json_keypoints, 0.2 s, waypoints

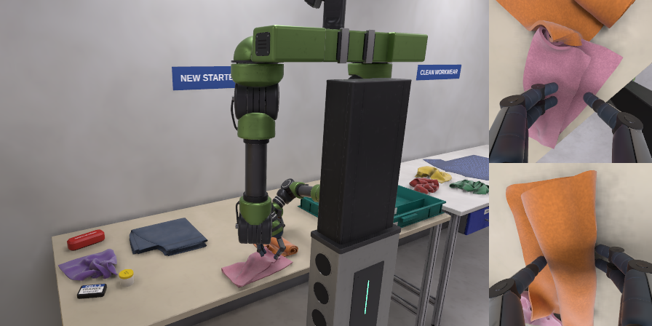R 487 -122 26, 0 21 -98, 1 -98 -21, 72, tips 0 -44 145, 12 46 146, -12 44 146. L 294 14 58, 6 4 -100, -84 -53 -8, 38, tips 0 28 145, 12 -27 147, -12 -27 146. Base. Camera -757 761 815, 82 -49 -28, -51 -86 0
{"right": {"points": [487.0, -146.7, 143.3, 486.4, -76.7, 35.6, 487.0, -166.6, 16.3], "thumb": [0.0, -44.3, 145.3], "index": [11.5, 45.6, 146.4], "middle": [-11.5, 43.9, 146.2]}, "left": {"points": [286.3, 8.9, 177.5, 269.8, -1.5, 55.7, 318.4, 29.0, 60.1], "thumb": [0.0, 28.1, 145.3], "index": [11.5, -26.5, 146.7], "middle": [-11.5, -26.6, 146.4]}, "base": [0.0, 0.0, 0.000]}

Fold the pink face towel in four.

{"right": {"points": [487.3, -150.6, 140.7, 486.4, -88.1, 32.6, 486.8, -155.4, 15.9], "thumb": [0.0, -32.3, 145.3], "index": [11.5, 33.6, 146.4], "middle": [-11.5, 31.9, 146.2]}, "left": {"points": [286.4, 8.9, 177.4, 269.8, -1.6, 55.6, 318.6, 29.1, 60.0], "thumb": [0.0, 27.9, 146.0], "index": [11.5, -26.9, 146.8], "middle": [-11.5, -26.9, 146.5]}, "base": [-0.1, 0.2, 0.000]}
